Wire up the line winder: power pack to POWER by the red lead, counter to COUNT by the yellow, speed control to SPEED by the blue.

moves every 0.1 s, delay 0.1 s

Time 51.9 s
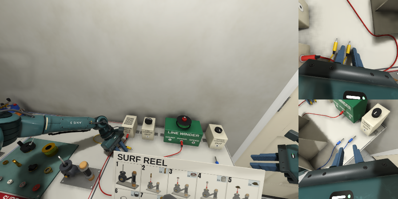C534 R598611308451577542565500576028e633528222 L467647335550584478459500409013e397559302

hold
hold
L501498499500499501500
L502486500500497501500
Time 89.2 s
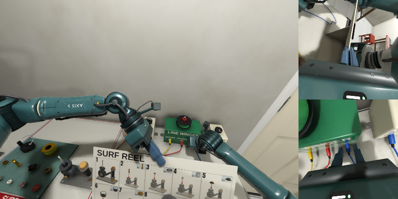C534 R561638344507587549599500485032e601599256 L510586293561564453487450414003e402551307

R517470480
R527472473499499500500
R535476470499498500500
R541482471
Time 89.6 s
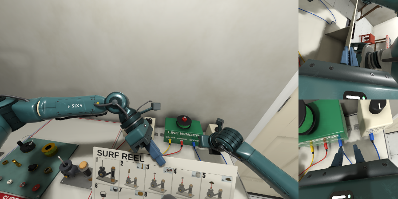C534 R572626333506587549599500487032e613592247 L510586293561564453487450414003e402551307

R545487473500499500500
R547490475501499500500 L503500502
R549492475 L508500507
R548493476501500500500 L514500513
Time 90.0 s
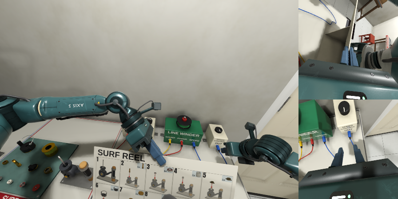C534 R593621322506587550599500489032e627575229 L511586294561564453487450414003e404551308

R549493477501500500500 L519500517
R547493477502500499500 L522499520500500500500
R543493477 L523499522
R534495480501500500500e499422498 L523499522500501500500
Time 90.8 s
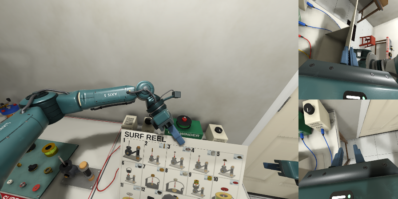C534 R620618307506585553599500489032e633528218 L530586312559565452485450415003e426553317

R500500500 L523498521
L523498520500501499500
L522499519
L518500516
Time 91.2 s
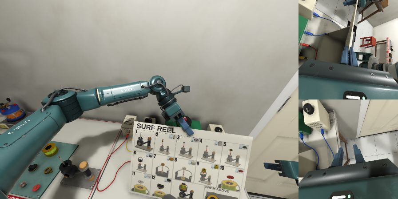C534 R620618307506585552599500489032e633528218 L540586321559565451484450415003e439553319

L512501511
L507501507500500500500
hold
hold
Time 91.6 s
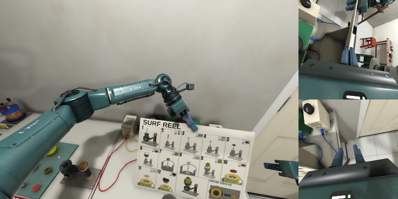C534 R620618307506585552599500489032e633528218 L544586324559564451484450415003e444553319

hold
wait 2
R499501501
hold
R500500500
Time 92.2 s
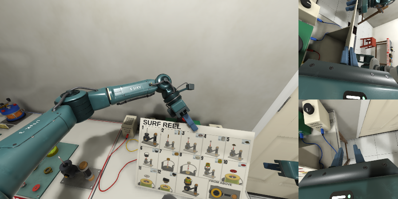C534 R620618307506585552599500489032e633529218 L544586324559564451484450415003e444553319

hold
hold
L500500500500500500526
hold
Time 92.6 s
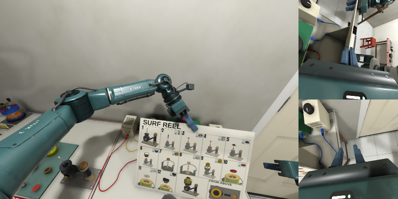C534 R620618307506585552599500489032e633529218 L544586324559564451484450415005e444553319

hold
hold
hold
hold
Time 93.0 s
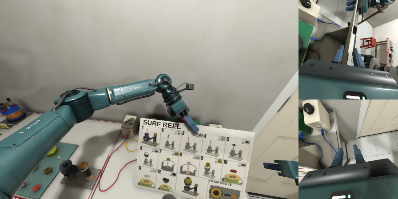C534 R620618307506585552599500489032e633529218 L544586324559564451484450415029e444553319

L499498501
L497492505
L494484510
L490476514
L486469516
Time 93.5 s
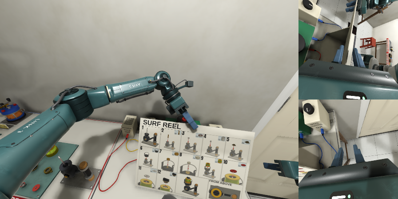C534 R620618307506585552599500489032e633529218 L542581327559564451484450415029e443549320

L482463513
L480459509
L479459505
L480461503e486478498
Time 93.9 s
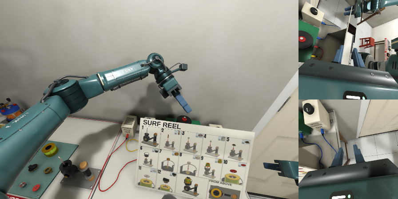C534 R620618307506585552599500489032e633529218 L534565333559565452484450415029e439541320

L484470501
L489480500
L495490500
hold
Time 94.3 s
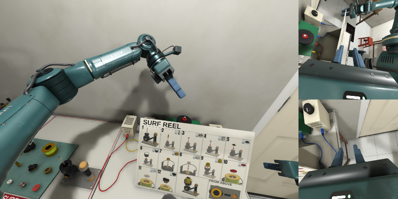C534 R620618307506585552599500489032e633529218 L528553333559565452484450415029e435536319

L500500500
hold
hold
hold
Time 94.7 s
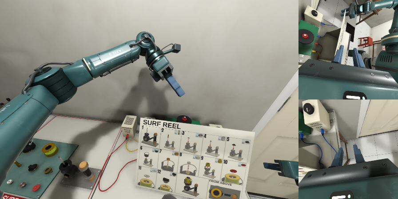C534 R620618307506585552599500489032e633529218 L528553333559565451484450415029e435536319

hold
hold
hold
hold
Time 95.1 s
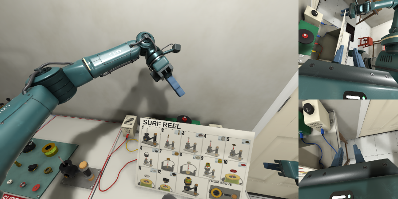C534 R620618307506585552599500489032e633529218 L528553333559565451484450415029e435536319

done
